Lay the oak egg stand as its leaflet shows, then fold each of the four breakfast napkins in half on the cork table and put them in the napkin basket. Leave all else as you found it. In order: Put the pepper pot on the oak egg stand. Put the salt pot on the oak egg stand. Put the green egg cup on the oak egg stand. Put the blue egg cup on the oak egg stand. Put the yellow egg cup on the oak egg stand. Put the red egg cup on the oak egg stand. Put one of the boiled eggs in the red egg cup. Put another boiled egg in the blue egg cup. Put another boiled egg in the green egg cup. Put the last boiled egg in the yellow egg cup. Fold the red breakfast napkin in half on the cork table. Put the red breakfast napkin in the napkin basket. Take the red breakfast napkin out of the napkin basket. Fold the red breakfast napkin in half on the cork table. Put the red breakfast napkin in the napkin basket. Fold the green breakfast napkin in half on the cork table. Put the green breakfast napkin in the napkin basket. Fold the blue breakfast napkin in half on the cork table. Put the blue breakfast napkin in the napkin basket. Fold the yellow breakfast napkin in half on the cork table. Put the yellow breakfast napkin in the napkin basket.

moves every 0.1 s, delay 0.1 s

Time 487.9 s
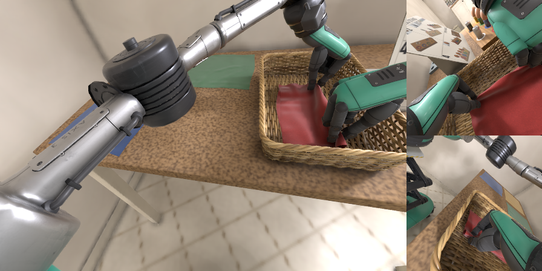C547 R552567304495600501403495523000t515539625i516552626m506545563r490543556l478541551e613528226 L562566345495600501403495523000t515460626i516446626m507455563r490457556l478458551e476527303 E522528

L500500499
hold
R499499499 L500500500
hold
R500499500501500500500
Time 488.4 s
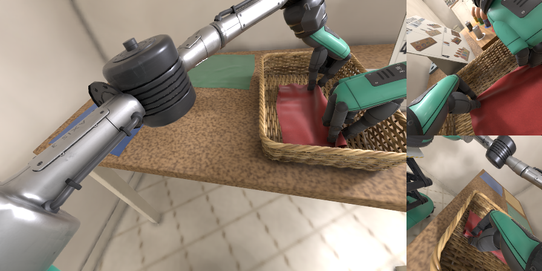C547 R552566304495600501403495523000t515539625i516552626m506545563r490543556l478541551e613528226 L562566345495600501403495523000t515460626i516446626m507455563r490457556l478458551e476527303 E522528

hold
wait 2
Rt501510496i501492497m500500501r500500501l500500501 Lt501488496i502510496m500501502r500500501l500500501
Rt501497499i500506500m500499506r500497503l501499503 Lt500503499i500496500m500502507r500501504l500500503
Rt501486499i499517500m500499509r500498506l501498507 Lt500515499i499485500m500501507r500502509l500501505
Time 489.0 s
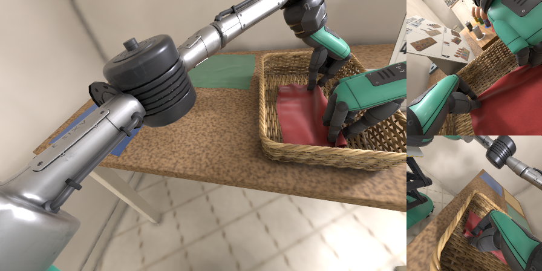C547 R552566304495600501403495523000t515539625i516552626m506545563r490543556l478541551e613528225 L562566345495600501403495523000t515460626i516446626m507455563r490457556l478458551e476527303 E522528

Rt500483500i498519500m500499509r500499508l500499504 Lt499517498i498481500m500501508l501502507
Rt500486500i499515500l500499502 Lt500515499i498481499m500500506
Rr500500504l500500502 Lt500507499i499492498m500500502r500500502l501501503
Ri500502500m500500501 Li500499499m499500502r500501501
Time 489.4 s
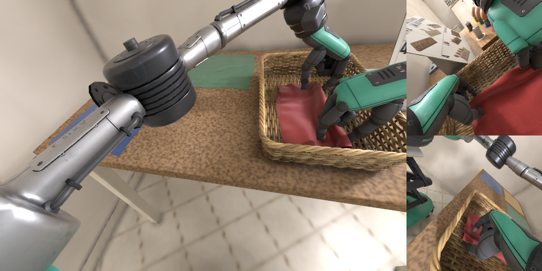C547 R552566304495600501403495523019t515523625i515571626m506543574r490541565l478540556e613528225 L562566345495600501403495523020t515477624i515428626m507457573r490459565l479460559e476527303 E522528

hold
Rl500500501 Lm500500501
Rl500500501
R500500499
L501499499
R501500499
L501499500
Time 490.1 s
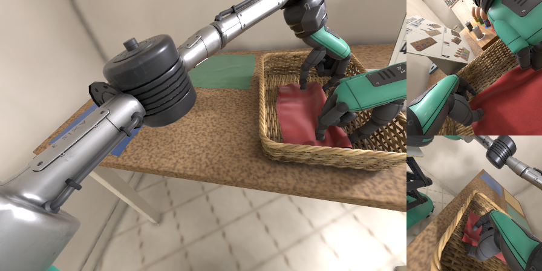C547 R552566304495600501403495523021t515522624i515572626m506543574r490540566l478540559e613528225 L562566345495600501403495523021t515478624i515428625m507457574r490460566l479461559e477527302 E522528

R501499500 L501499500
R501498500
R501498500 L501498500
R501497499 L501497500
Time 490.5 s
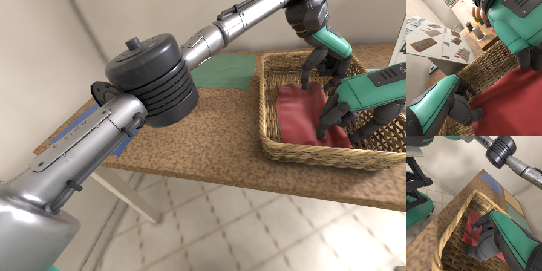C547 R553566304495600501403495523021t515522624i515572626m506543574r490540566l478540559e613528225 L563566345495600501403495523021t515478624i515428625m507457574r490460566l479461559e477527302 E522528

R501496499 L501496499
R500495499 L500495499
R500496500
L500498500
